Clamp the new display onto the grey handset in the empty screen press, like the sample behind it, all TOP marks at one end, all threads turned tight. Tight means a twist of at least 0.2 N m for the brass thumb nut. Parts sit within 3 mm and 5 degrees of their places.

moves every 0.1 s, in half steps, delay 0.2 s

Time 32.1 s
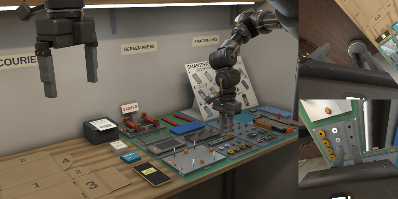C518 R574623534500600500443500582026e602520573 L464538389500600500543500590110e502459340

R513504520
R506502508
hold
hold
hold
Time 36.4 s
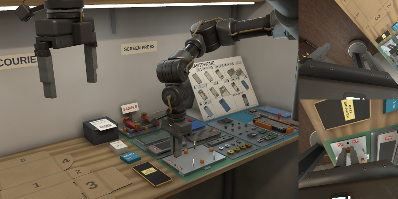C518 R519626485500600500443500582013e550528530 L464538388500600500543500590110e502459340

R502514502
hold
hold
hold
R500502500
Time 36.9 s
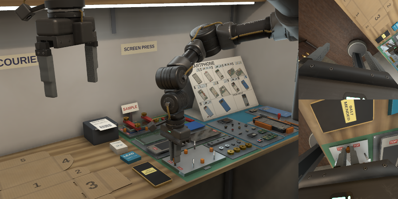C518 R518630485500600500443500582013e550532527 L464538389500600500543500590110e502459340

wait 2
R502504500
R502506500
R500508500
R500510500
R500512500
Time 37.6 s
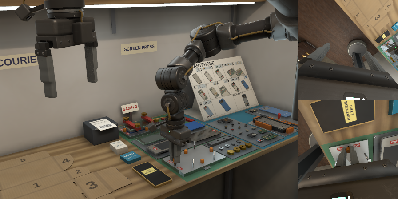C518 R518631485500600500443500582013e550532527 L464538389500600500543500590110e502459340

R502514500
R500514500
R500512500
R500510500
hold
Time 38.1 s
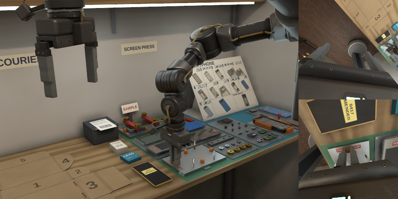C518 R518633485500600500443500582013e550534527 L464538389500600500543500590110e502459340

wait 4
R500502500
hold
hold
hold
R500502500500500500510
hold
hold
hold
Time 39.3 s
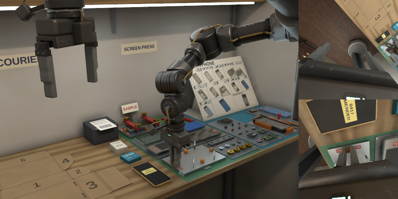C518 R518634485500600500443500582013e550534527 L464538389500600500543500590110e502459340

R500498500
R500488500
R502472504500500500540
R503450516500500500540
R509442540500500500540
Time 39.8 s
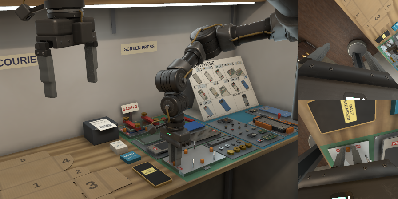C518 R518632485500600500443500582030e550533527 L464538389500600500543500590110e502459340

R513460579500500500536
R518484607
R522498621
R520502623
R520504621
